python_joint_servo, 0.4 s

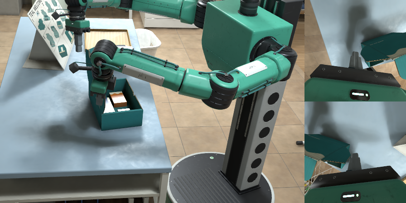R joints 92 44 -76 81 -81 95 -157, 681 -264 189, 4 24 -97, 28 -93 -22, 0. L joints 95 23 -81 59 101 -95 5, 745 134 188, -4 -24 -97, -55 -80 22, 0. Torso joints 580. Camera 1211 1299 993, -42 -73 -54, -89 45 8
right.servo_j([1.602, 0.769, -1.320, 1.418, -1.421, 1.657, -2.738])
right.gripper.move(0.000)
left.servo_j([1.664, 0.396, -1.418, 1.034, 1.766, -1.654, 0.080])
left.gripper.move(0.000)
torso.move(0.580)

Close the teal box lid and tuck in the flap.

right.servo_j([1.591, 0.781, -1.316, 1.503, -1.420, 1.642, -2.669])
left.servo_j([1.648, 0.430, -1.407, 1.152, 1.769, -1.644, 0.163])
